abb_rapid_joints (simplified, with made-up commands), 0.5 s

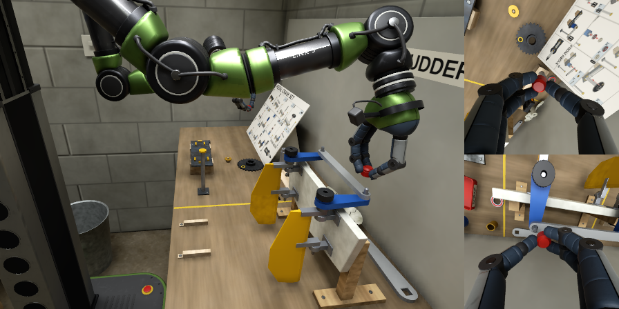R joints 6 41 65 -31 -93 -116, 708 -327 293, -2 11 -99, -26 96 11, 8, tips 0 -13 145, 12 11 146, -12 13 146. L joints -4 1 114 -25 -63 -142, 583 234 261, 32 0 -95, 82 51 27, 8, tips 0 12 145, 12 -15 146, -12 -11 146. Torso joints 777. Base. Camera 376 -754 539, 14 89 -43, 99 -14 3
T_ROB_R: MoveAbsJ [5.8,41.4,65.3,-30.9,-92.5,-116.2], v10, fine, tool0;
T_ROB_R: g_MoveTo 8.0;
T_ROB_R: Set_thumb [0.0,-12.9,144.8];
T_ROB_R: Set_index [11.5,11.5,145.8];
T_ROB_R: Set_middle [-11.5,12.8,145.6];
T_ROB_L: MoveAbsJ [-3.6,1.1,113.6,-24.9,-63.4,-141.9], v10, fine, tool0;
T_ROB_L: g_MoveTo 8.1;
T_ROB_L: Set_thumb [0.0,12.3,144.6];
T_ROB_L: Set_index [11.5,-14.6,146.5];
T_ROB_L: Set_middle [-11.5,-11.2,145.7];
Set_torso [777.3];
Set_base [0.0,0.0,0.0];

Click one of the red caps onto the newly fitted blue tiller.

T_ROB_R: MoveAbsJ [5.3,41.6,61.4,-34.3,-89.9,-114.9], v40, fine, tool0;
T_ROB_R: g_MoveTo 0.0;
T_ROB_R: Set_thumb [0.0,16.2,127.2];
T_ROB_R: Set_index [11.5,-9.1,135.3];
T_ROB_R: Set_middle [-11.5,-13.7,131.1];
T_ROB_L: MoveAbsJ [-3.6,1.2,113.7,-24.9,-63.5,-142.0], v10, fine, tool0;
T_ROB_L: g_MoveTo 0.0;
T_ROB_L: Set_thumb [0.0,-5.7,136.3];
T_ROB_L: Set_index [11.5,3.2,138.6];
T_ROB_L: Set_middle [-11.5,2.0,139.9];
